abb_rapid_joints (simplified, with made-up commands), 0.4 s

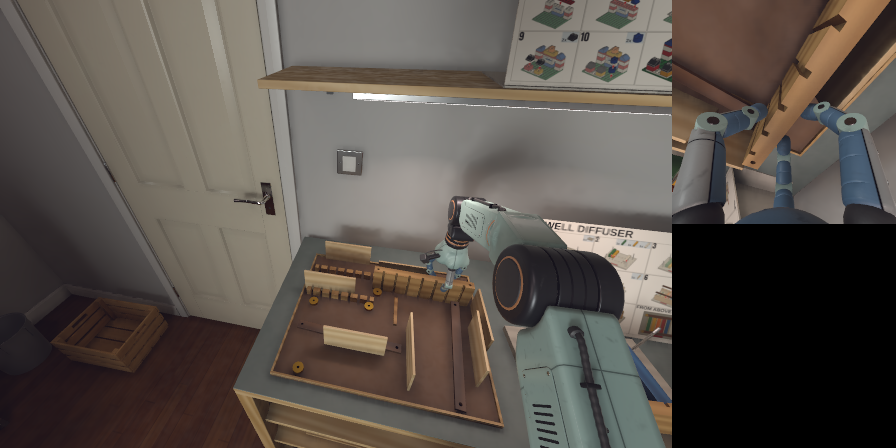R joints -3 55 54 -1 66 4, 661 35 946, 0 0 -100, 100 0 0, 43, tips 0 -30 146, 25 15 146, -26 15 147. Torso joints 307. Base. Camera 55 229 1573, 78 18 -60, 22 -98 0
MoveAbsJ [-3.1,55.2,53.6,-0.6,65.6,3.6], v10, fine, tool0;
g_MoveTo 43.0;
Set_thumb [0.0,-29.9,146.4];
Set_index [25.0,14.6,146.5];
Set_middle [-25.7,14.6,146.6];
Set_torso [306.7];
Set_base [0.0,0.0,0.0];

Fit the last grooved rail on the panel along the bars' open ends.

MoveAbsJ [-3.3,53.7,53.0,-0.6,67.8,3.8], v60, fine, tool0;
g_MoveTo 42.9;
Set_thumb [0.0,-29.7,146.2];
Set_index [25.5,14.8,145.8];
Set_middle [-25.7,14.5,146.2];
Set_base [0.0,0.2,0.0];
